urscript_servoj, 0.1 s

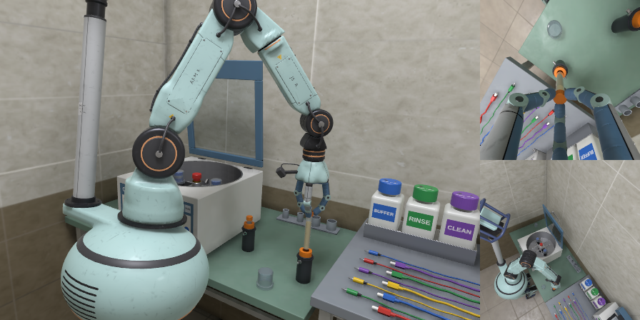R joints 45 16 123 10 34 -64, 272 -282 933, 2 -2 -100, 98 19 2, 17, tips 0 -16 146, 14 9 146, -14 8 146. Torso joints 267. Base. Camera -601 -596 1296, 82 52 -24, 54 -84 4
servoj([0.7776, 0.2774, 2.1465, 0.1830, 0.5949, -1.1111])
rq_move(225)
set_thumb([0.000, -0.016, 0.146])
set_index([0.014, 0.009, 0.146])
set_middle([-0.014, 0.008, 0.146])
set_torso([0.267])
set_base([0.000, 0.000, 0.0000])

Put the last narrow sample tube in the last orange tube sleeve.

servoj([0.7726, 0.3273, 2.1584, 0.2006, 0.5338, -1.1262])
rq_move(252)
set_thumb([0.000, -0.009, 0.143])
set_index([0.006, 0.004, 0.142])
set_middle([-0.006, 0.002, 0.142])
